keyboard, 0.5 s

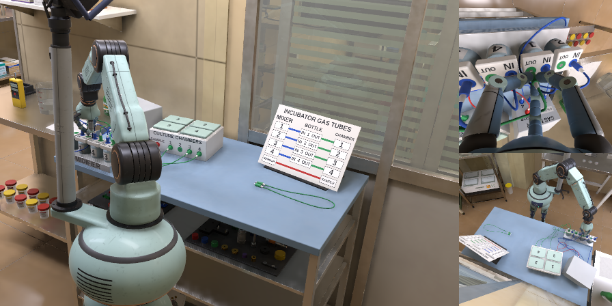R -551 762 1822, -18 93 33, -46 -38 80, 7, tips 0 -13 145, 9 4 145, -10 5 145. Base. Camera 897, 2 42 91, 100 -5 0

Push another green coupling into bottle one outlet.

> a1 f8 w1
